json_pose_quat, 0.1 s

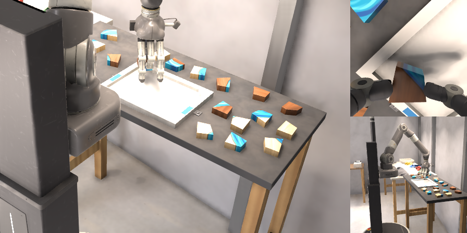R 534 100 72, 0 1 -100, -71 -70 0, 40, tips 0 -33 158, 30 94 176, 0 30 160, -30 95 176. Base. Camera -679 -729 926, 70 40 -59, 55 -83 9
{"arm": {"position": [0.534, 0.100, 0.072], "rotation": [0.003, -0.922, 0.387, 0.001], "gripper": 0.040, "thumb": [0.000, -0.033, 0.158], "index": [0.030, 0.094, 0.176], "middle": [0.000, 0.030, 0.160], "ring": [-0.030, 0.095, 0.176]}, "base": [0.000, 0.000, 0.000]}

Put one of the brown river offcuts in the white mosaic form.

{"arm": {"position": [0.523, 0.087, 0.072], "rotation": [-0.001, -0.843, 0.538, 0.001], "gripper": 0.025, "thumb": [0.000, -0.026, 0.155], "index": [0.030, 0.095, 0.176], "middle": [0.000, 0.020, 0.156]}}
